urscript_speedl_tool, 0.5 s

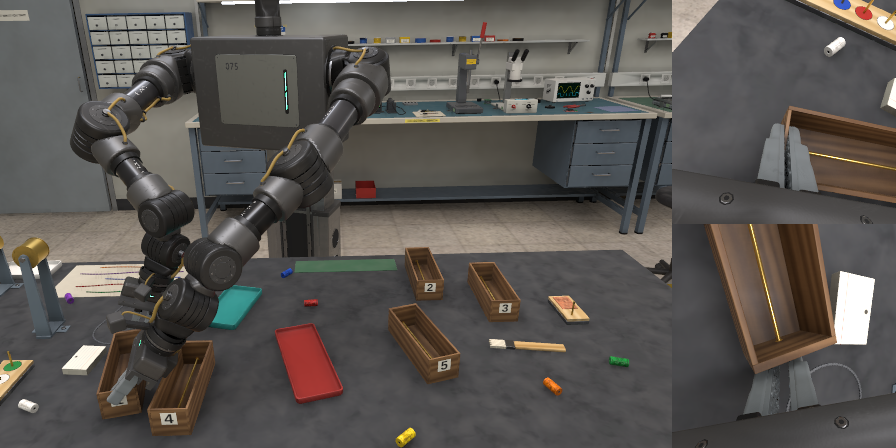R -428 611 895, -36 90 -23, -89 -41 -21, 11. L -385 588 697, -65 75 -15, -23 0 97, 3. Base. Camera 635, -1 37 93, 100 2 0

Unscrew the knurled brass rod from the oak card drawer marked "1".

speedl(in_tool([-0.001, 0.002, 0.001, 0.22, -0.01, 0.03]), a=5) # right
rq_move(207) # right
speedl(in_tool([0.000, 0.000, 0.000, 0.00, 0.00, 0.00]), a=5) # left
rq_move(255) # left
set_base([0.000, 0.000, 0.000])
